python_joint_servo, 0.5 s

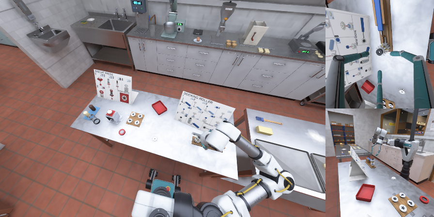R joints 91 61 -56 129 -96 105 106, 464 -207 183, 40 0 -92, -68 67 -29, 75, tips 0 -44 199, 38 22 199, -38 22 199. Torso joints 260. Camera 148 6 952, 54 12 -83, 20 -98 -1
arm.servo_j([1.591, 1.060, -0.985, 2.254, -1.679, 1.832, 1.847])
arm.gripper.move(0.075)
arm.move_thumb(0.000, -0.044, 0.199)
arm.move_index(0.038, 0.022, 0.199)
arm.move_middle(-0.038, 0.022, 0.199)
torso.move(0.260)

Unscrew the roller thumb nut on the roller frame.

arm.servo_j([1.631, 0.986, -1.182, 1.953, -1.570, 1.847, 2.616])
arm.gripper.move(0.076)
arm.move_thumb(0.000, -0.045, 0.199)
arm.move_index(0.039, 0.022, 0.199)
torso.move(0.261)
